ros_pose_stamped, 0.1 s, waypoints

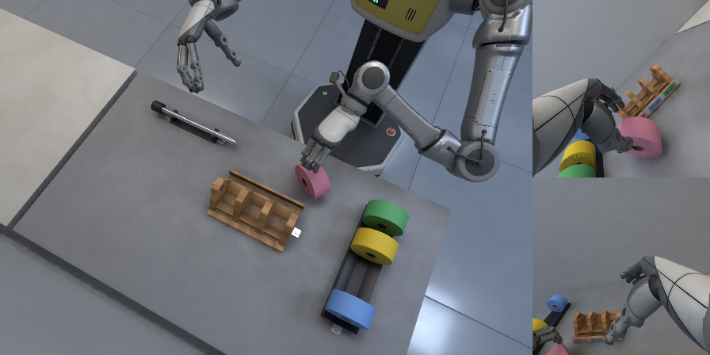R 639 -191 1124, 22 71 -67, 98 -12 19, 104, tips 9 -10 133, 25 112 135, 7 113 135, -11 113 131. L 585 66 926, 32 4 -95, -94 9 -32, 61, tips 12 -13 134, 25 -90 136, 7 -90 135, -11 -90 131. Base. Camera 985 186 1734, -31 -22 -92, -59 81 1
right_pose: {position: {x: 0.6389, y: -0.1914, z: 1.1238}, orientation: {x: -0.660, y: -0.633, z: -0.354, w: 0.198}}
right_gripper: {position: 0.1037}
right_thumb: {thumb_x: 0.0088, thumb_y: -0.0100, thumb_z: 0.1331}
right_index: {index_x: 0.0249, index_y: 0.1122, index_z: 0.1349}
right_middle: {middle_x: 0.0065, middle_y: 0.1127, middle_z: 0.1353}
right_ring: {ring_x: -0.0114, ring_y: 0.1131, ring_z: 0.1313}
left_pose: {position: {x: 0.5849, y: 0.0659, z: 0.9257}, orientation: {x: -0.666, y: 0.728, z: -0.096, w: 0.134}}
left_gripper: {position: 0.0609}
left_thumb: {thumb_x: 0.0124, thumb_y: -0.0125, thumb_z: 0.1339}
left_index: {index_x: 0.0249, index_y: -0.0896, index_z: 0.1356}
left_middle: {middle_x: 0.0066, middle_y: -0.0896, middle_z: 0.1354}
left_ring: {ring_x: -0.0112, ring_y: -0.0898, ring_z: 0.1314}
base: {forward: 0.0000, left: 0.0000, turn_left: 0.000}

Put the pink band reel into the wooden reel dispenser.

right_pose: {position: {x: 0.6389, y: -0.1908, z: 1.1240}, orientation: {x: -0.659, y: -0.633, z: -0.354, w: 0.198}}
left_pose: {position: {x: 0.5861, y: 0.0484, z: 0.9282}, orientation: {x: -0.595, y: 0.784, z: 0.024, w: 0.177}}
left_gripper: {position: 0.0614}
left_thumb: {thumb_x: 0.0123, thumb_y: -0.0124, thumb_z: 0.1339}
left_index: {index_x: 0.0248, index_y: -0.0900, index_z: 0.1356}
left_middle: {middle_x: 0.0065, middle_y: -0.0901, middle_z: 0.1354}
left_ring: {ring_x: -0.0112, ring_y: -0.0899, ring_z: 0.1314}
base: {forward: -0.0008, left: -0.0003, turn_left: 0.001}
